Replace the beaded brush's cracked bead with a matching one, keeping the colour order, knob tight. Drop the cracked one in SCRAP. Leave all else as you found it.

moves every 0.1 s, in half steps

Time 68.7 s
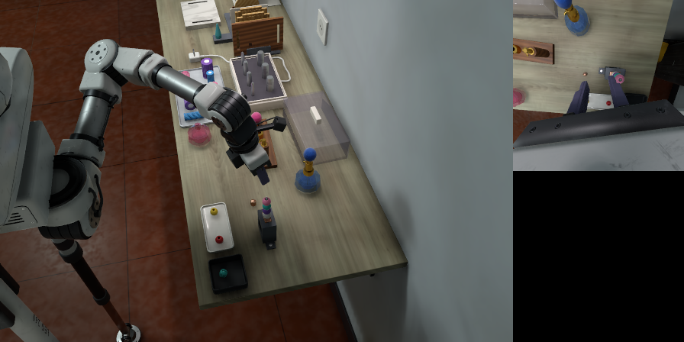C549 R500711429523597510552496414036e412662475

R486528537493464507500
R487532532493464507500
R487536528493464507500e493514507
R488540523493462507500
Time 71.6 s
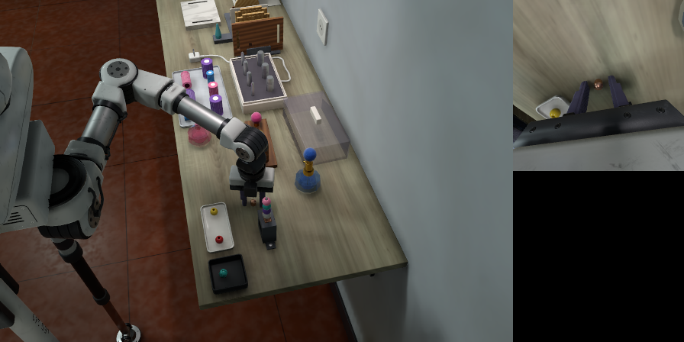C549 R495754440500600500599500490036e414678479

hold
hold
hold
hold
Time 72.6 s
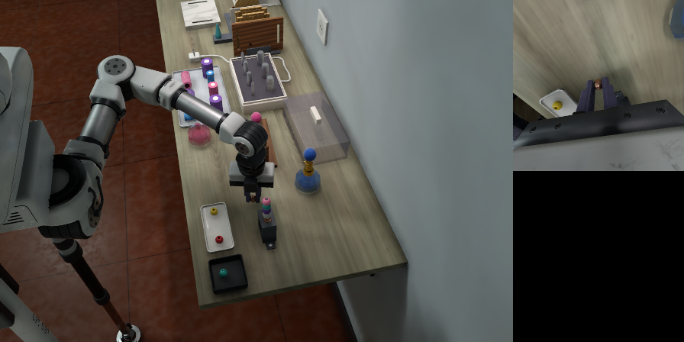C549 R495747440500600500600500495015e414675479

R502396494500476500500
R503390490500474500500
R507390483500472500500e502448484
R512394469500472500500e518472488
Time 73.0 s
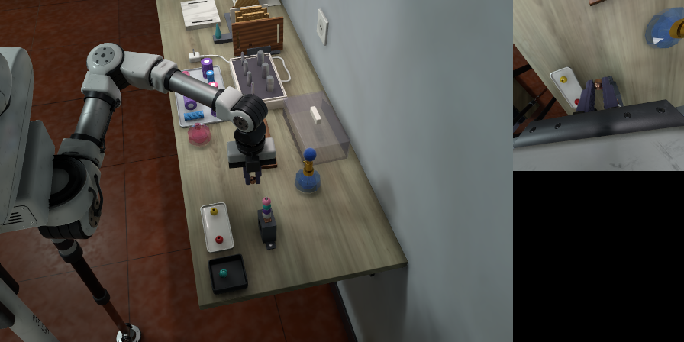C549 R495725438500600500599500513015e413664476

R520406448500470500500e540476485
R528426429500468500500
R533456416499470502500
R534484414497474500500e569486473
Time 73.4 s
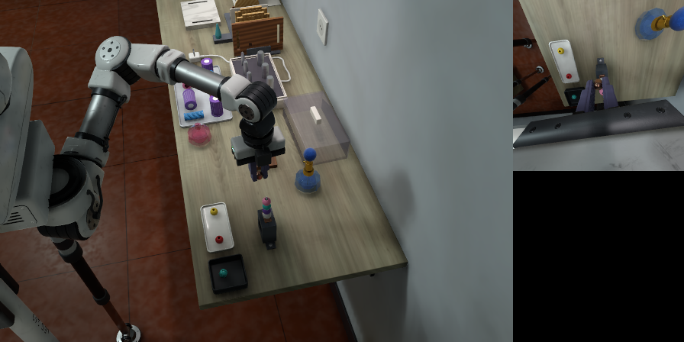C549 R500711427500600501595500532015e423657471

R523508440498484499500e554518489
R511520471e530530502
R503520492e511522505
R501514498500500500500
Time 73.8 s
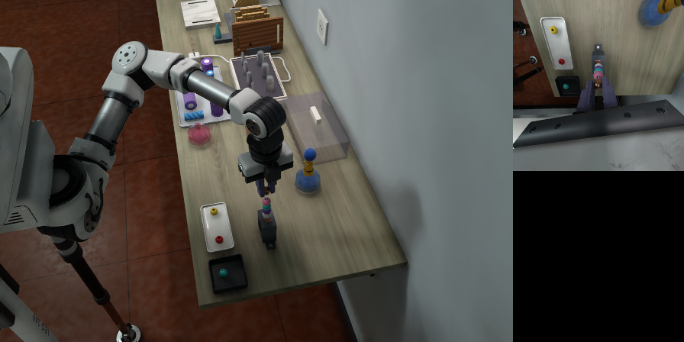C549 R504712417500600500591500541015e430661470

hold
R500504500
hold
hold
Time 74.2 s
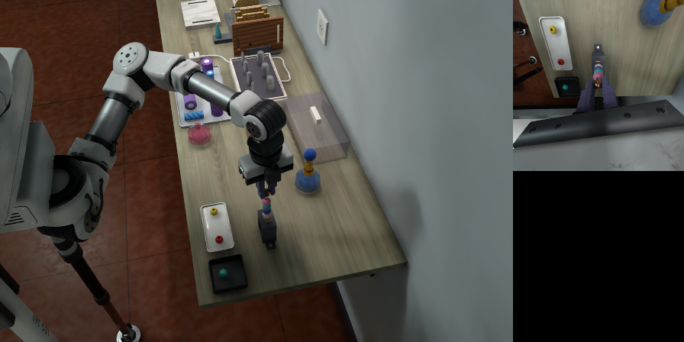C549 R504714417500600500591500541015e431661470

hold
R500508500
R498514499
R498518499
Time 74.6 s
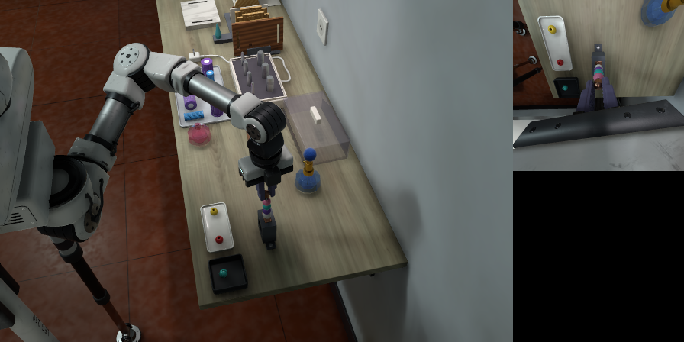C549 R504715416500600500591500541015e431662471

R500516500500506500500
R502512501500544500500
R500504500500586500500
R500500500500610500500
